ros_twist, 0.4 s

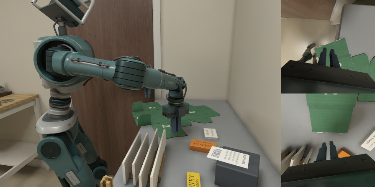R 495 -241 55, 0 -1 -100, 96 26 0, 12. L 493 329 56, 0 0 -100, 83 -56 0, 12. Base. Camera 219 -963 434, 16 95 -26, 98 -18 -4

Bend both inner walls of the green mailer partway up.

right_twist: {linear: {x: 0.000, y: 0.000, z: 0.000}, angular: {x: 0.00, y: 0.00, z: 0.00}}
right_gripper: {position: 0.012}
left_twist: {linear: {x: 0.004, y: 0.071, z: -0.003}, angular: {x: 0.01, y: -0.01, z: 0.66}}
left_gripper: {position: 0.012}
cmd_vel: {linear: {x: 0.000, y: 0.000}, angular: {z: 0.000}}
